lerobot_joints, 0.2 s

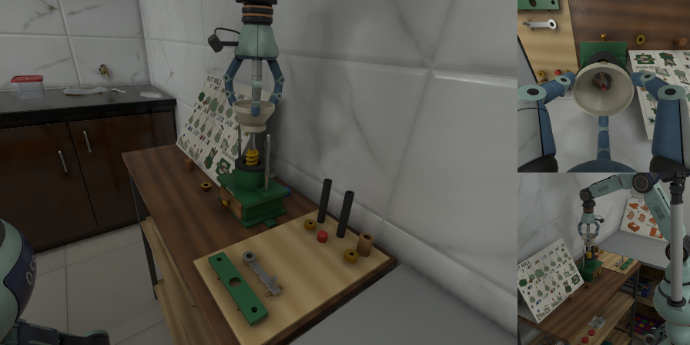R joints 0 21 88 0 63 -60, 513 -1 268, -1 0 -100, 50 87 0, 86, tips 0 -53 147, 44 25 147, -43 25 147. Torso joints 271. Base. Camera 196 -485 394, 51 73 -45, 83 -55 4
{"j1.pos": 0.2, "j2.pos": 21.2, "j3.pos": 87.8, "j4.pos": 0.3, "j5.pos": 63.2, "j6.pos": -60.4, "grip.pos": 60, "thumb_x.pos": 0.0, "thumb_y.pos": -52.7, "thumb_z.pos": 146.7, "index_x.pos": 43.9, "index_y.pos": 24.7, "index_z.pos": 146.6, "middle_x.pos": -42.9, "middle_y.pos": 24.5, "middle_z.pos": 146.6, "t1.pos": 270.6, "forward.pos": 0.0, "left.pos": 0.0, "turn_left.pos": 0.0}

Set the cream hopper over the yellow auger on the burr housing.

{"j1.pos": 0.2, "j2.pos": 22.7, "j3.pos": 90.0, "j4.pos": 0.2, "j5.pos": 59.3, "j6.pos": -60.3, "grip.pos": 50, "thumb_x.pos": 0.0, "thumb_y.pos": -39.7, "thumb_z.pos": 145.8, "index_x.pos": 26.3, "index_y.pos": 14.9, "index_z.pos": 143.8, "middle_x.pos": -25.0, "middle_y.pos": 14.5, "middle_z.pos": 143.6, "t1.pos": 270.7, "forward.pos": 0.0, "left.pos": 0.0, "turn_left.pos": 0.0}
